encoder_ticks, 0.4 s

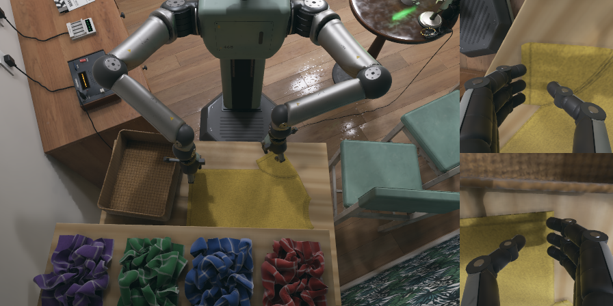R joints 110 32 -126 102 -62 11 -22, 535 -196 798, 1 0 -100, -100 0 -1, 28, tips 0 -24 144, 23 22 147, 0 22 147, -23 22 147. L joints 103 30 -115 116 -69 2 25, 448 130 792, 0 1 -100, 86 51 0, 28, tips 0 24 145, 23 -22 146, 0 -22 146, -23 -22 146. Torso joints 630. Base. Camera 942 -10 2008, -38 -3 -93, -2 100 -3
3297,2409,614,3205,1346,2172,1794,28,0,-24,144,23,22,147,0,22,147,-23,22,147,3224,2385,740,3371,1261,2076,2337,28,0,24,145,23,-22,146,0,-22,146,-23,-22,146,630,0,0,2048

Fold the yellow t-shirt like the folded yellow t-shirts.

3294,2421,613,3184,1340,2177,1764,28,0,-25,145,23,22,147,0,22,147,-23,22,147,3224,2385,740,3371,1261,2076,2337,28,0,24,144,23,-22,147,0,-22,147,-23,-22,147,630,0,0,2048
